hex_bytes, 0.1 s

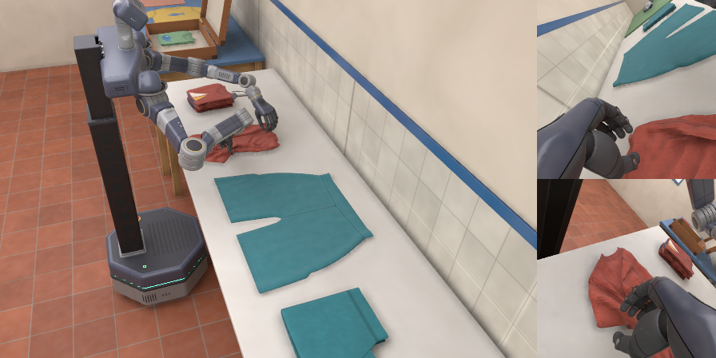R -169 1148 1683, -2 100 3, -60 -4 80, 30, tips 14 24 124, 21 69 125, 4 70 125, -13 71 122, -28 72 109. L 2 1149 1849, 15 97 -19, -60 24 76, 28, tips 14 -26 124, 21 -69 125, 4 -69 125, -13 -70 122, -28 -71 109. Base. Camera 1226, 1 62 79, 100 -1 0

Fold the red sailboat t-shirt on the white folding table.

7FD8088117FE8017F2AEE8008008008008008008008008008008008008008008007FF7E280C7F180080FB47800800800800800800800800800800800800800800800800800800
